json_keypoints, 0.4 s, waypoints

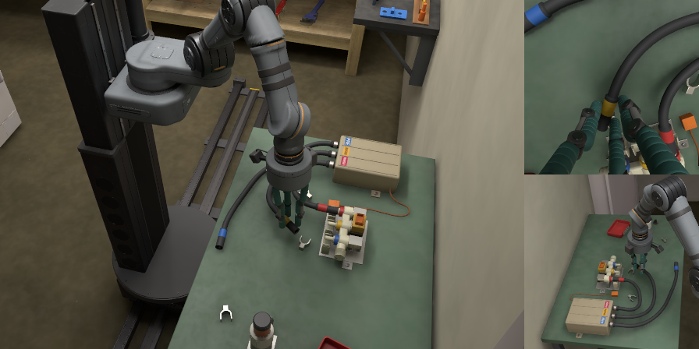R 491 -262 58, 7 -6 -100, -37 92 -9, 28. Camera 599 -1027 1035, -16 66 -73, 97 24 2
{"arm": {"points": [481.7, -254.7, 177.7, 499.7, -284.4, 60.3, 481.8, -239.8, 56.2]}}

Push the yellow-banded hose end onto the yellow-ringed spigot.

{"arm": {"points": [503.0, -243.5, 176.5, 526.8, -262.6, 58.8, 501.7, -232.6, 55.4]}}
